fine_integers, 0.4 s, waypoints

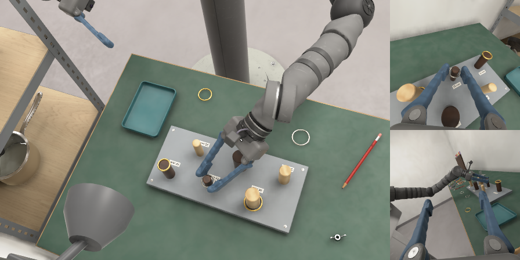R 327 -230 225, 54 84 -7, 80 -54 -28, 124. L 705 -42 81, 45 -67 -59, -84 -55 -2, 31. Camera 1005 64 1036, -41 -13 -90, 2 99 -15
32661,-22973,22457,-17254,-6460,-13805,12400,70480,-4220,8056,21772,-11921,11140,3125

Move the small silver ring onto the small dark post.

32652,-23005,22450,-17256,-6456,-13807,12400,70480,-4219,4256,21770,-11912,11158,2560
